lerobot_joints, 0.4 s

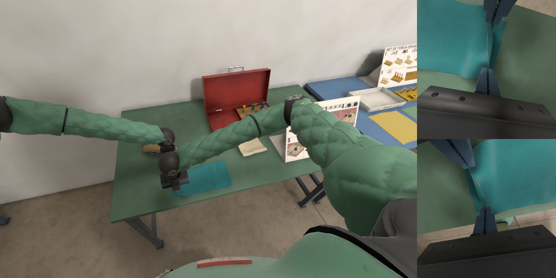R joints 67 27 -106 117 -121 78 -83, 511 28 46, 0 0 -100, 0 -100 0, 2. L joints 85 24 -125 101 96 -59 -108, 612 40 27, -29 0 -96, 0 100 0, 2. Torso joints 888. Base. Head -14 49. Camera 143 -19 794, 63 -16 -76, -25 -97 0
{"right_j1.pos": 67.4, "right_j2.pos": 26.8, "right_j3.pos": -106.1, "right_j4.pos": 117.5, "right_j5.pos": -121.3, "right_j6.pos": 77.8, "right_j7.pos": -82.9, "right_grip.pos": 2, "left_j1.pos": 85.4, "left_j2.pos": 24.2, "left_j3.pos": -124.9, "left_j4.pos": 101.2, "left_j5.pos": 95.7, "left_j6.pos": -58.8, "left_j7.pos": -107.8, "left_grip.pos": 2, "t1.pos": 887.8, "forward.pos": 0.0, "left.pos": 0.0, "turn_left.pos": 0.0, "pan.pos": -14.3, "tilt.pos": 48.7}

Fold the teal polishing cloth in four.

{"right_j1.pos": 67.1, "right_j2.pos": 26.3, "right_j3.pos": -106.2, "right_j4.pos": 116.8, "right_j5.pos": -121.5, "right_j6.pos": 77.5, "right_j7.pos": -82.9, "right_grip.pos": 1, "left_j1.pos": 85.0, "left_j2.pos": 24.3, "left_j3.pos": -125.1, "left_j4.pos": 101.0, "left_j5.pos": 95.2, "left_j6.pos": -58.6, "left_j7.pos": -107.9, "left_grip.pos": 1, "t1.pos": 888.0, "forward.pos": 0.0, "left.pos": 0.1, "turn_left.pos": 0.0, "pan.pos": -14.3, "tilt.pos": 48.6}
